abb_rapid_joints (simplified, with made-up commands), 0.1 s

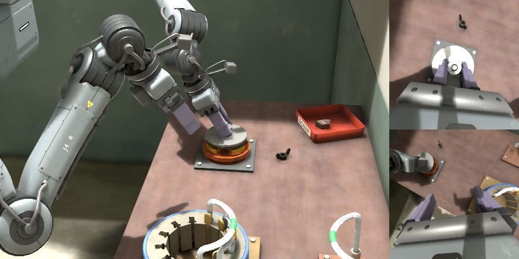R joints 19 4 -52 128 30 -110 171, 394 38 247, 39 31 -87, 61 -79 -1, 94. L joints 73 60 -103 119 -50 -44 -40, 461 277 84, 47 4 -88, 8 -100 0, 31. Torso joints 499. Base. Camera 579 -861 740, -15 85 -50, 99 15 -3
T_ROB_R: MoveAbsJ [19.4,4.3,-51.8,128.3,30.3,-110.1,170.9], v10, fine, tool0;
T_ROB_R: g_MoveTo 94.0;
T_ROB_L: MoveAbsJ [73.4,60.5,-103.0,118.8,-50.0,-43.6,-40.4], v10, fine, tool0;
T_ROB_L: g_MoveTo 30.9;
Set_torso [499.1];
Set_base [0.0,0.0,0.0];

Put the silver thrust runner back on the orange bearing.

T_ROB_L: MoveAbsJ [72.7,60.2,-103.3,118.1,-48.7,-43.8,-41.4], v50, fine, tool0;
T_ROB_L: g_MoveTo 0.2;
Set_base [0.0,0.1,0.0];
